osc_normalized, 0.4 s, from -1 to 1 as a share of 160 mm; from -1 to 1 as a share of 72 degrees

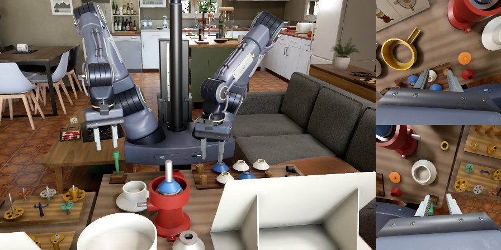R 362 -260 203, 0 0 -100, 27 -96 0, 40. L 379 78 150, 0 0 -100, -43 -90 0, 45. Base. Camera 1280 -121 614, -93 12 -36, 13 99 0

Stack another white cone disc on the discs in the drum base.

[0.000, 0.000, 0.000, 0.000, 0.000, 0.000, 0.26, -0.307, 0.336, -0.295, -0.001, -0.001, -0.013, 0.18, 0.000, 0.000, 0.000]
